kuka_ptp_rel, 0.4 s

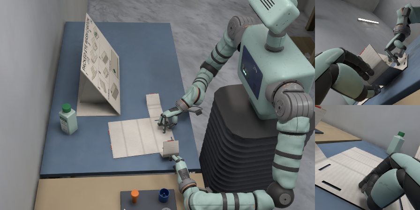R joints 17 20 -48 118 0 -66 90, 425 8 12, 32 47 -83, 94 -3 34, 0, tips 18 37 67, 14 40 105, 5 37 63. L joints 13 39 -9 89 151 -79 -70, 430 197 38, 18 -76 -62, -14 60 -78, 19, tips 13 -24 104, 18 -55 105, 3 -56 105. Torso joints 229. Base. Camera 729 948 1147, -19 -68 -71, -98 20 7

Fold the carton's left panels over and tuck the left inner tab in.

L: PTP_REL {A1 1.05, A2 -1.40, A3 -3.02, A4 5.77, A5 -8.58, A6 7.62, A7 3.11}
L: GRIP(19.6)
